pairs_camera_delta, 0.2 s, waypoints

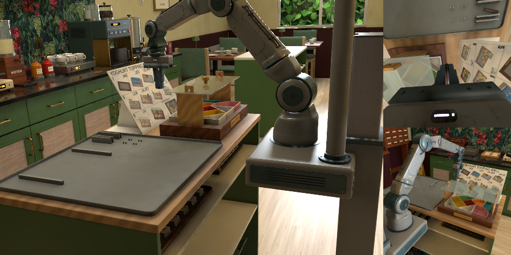R -130 -171 1632, 4 96 28, -93 -7 37, 9. Base. Camera 493, -4 -96 -28

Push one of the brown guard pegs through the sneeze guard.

position x=+69 y=-48 z=+54 rotation rx=+0.1 ry=+0.2 rz=+0.2 grip=-8 | base forward=+0 left=+0 turn_left=+0.0
